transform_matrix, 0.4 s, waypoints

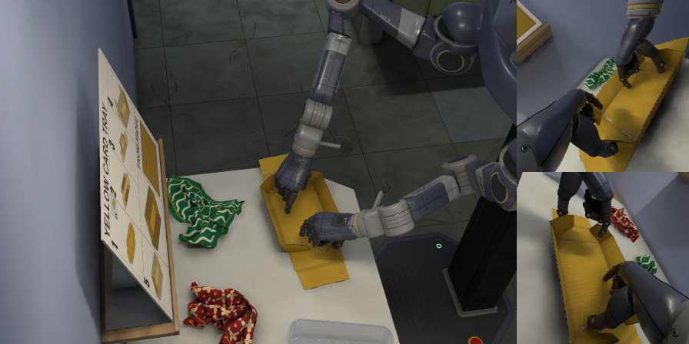R 484 -59 15, 1 1 -100, 62 78 1, 51, tips 15 1 124, 15 90 126, 6 43 74, -10 40 66, -21 39 59. L 456 93 48, 23 -10 -97, -89 38 -25, 49, tips 15 -2 124, 15 -90 125, 6 -44 75, -10 -41 66, -21 -39 60. Base. Camera 765 977 1484, -11 -61 -79, -99 16 1
right matrix: -0.784 0.621 0.007 0.484 0.621 0.784 0.007 -0.059 -0.001 0.009 -1.000 0.015; gripper: 0.051; thumb: 0.015 0.001 0.124; index: 0.015 0.090 0.126; middle: 0.006 0.043 0.074; ring: -0.010 0.040 0.066; little: -0.021 0.039 0.059
left matrix: -0.395 -0.888 0.235 0.456 -0.919 0.383 -0.099 0.093 -0.002 -0.255 -0.967 0.048; gripper: 0.049; thumb: 0.015 -0.002 0.124; index: 0.015 -0.090 0.125; middle: 0.006 -0.044 0.075; ring: -0.010 -0.041 0.066; little: -0.021 -0.039 0.060
base: 0.000 0.000 0.000

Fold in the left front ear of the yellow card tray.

right matrix: -0.780 0.625 0.008 0.484 0.625 0.780 0.014 -0.063 0.002 0.016 -1.000 -0.006; gripper: 0.036; thumb: 0.021 0.026 0.124; index: 0.015 0.082 0.126; middle: 0.006 0.043 0.075
left matrix: -0.393 -0.888 0.237 0.468 -0.919 0.380 -0.100 0.060 -0.001 -0.257 -0.966 0.049; gripper: 0.048; thumb: 0.015 -0.005 0.124; index: 0.015 -0.091 0.125; middle: 0.007 -0.044 0.074
